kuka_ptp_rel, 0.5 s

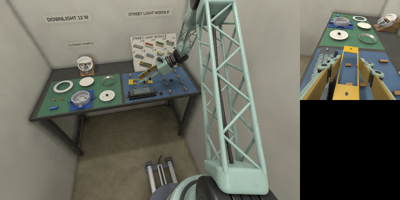R joints 14 57 95 67 63 32, 876 82 91, 11 82 -56, 99 -12 1, 58. Torso joints 147. Camera 57 193 755, 65 -14 -74, -21 -98 0

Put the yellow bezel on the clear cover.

PTP_REL {A1 0.70, A2 -2.61, A3 7.15, A4 -2.44, A5 0.58, A6 -6.08}
GRIP(47.9)
